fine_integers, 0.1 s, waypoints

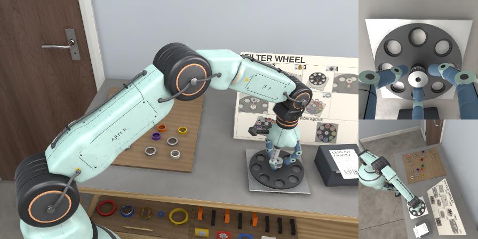R 280 -566 52, 0 0 -100, 85 -52 -1, 38, tips 0 -27 146, 24 13 147, -24 13 146. Base. Camera -483 -313 829, 78 5 -63, 5 -100 -2
27959,-56625,5237,-27360,-15341,45,3833,0,-2705,14634,2388,1334,14656,-2354,1342,14620,0,0,0

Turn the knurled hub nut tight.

27950,-56621,5219,-23170,-21112,-67,3795,0,-2633,14629,2401,1335,14651,-2314,1355,14610,-81,12,0
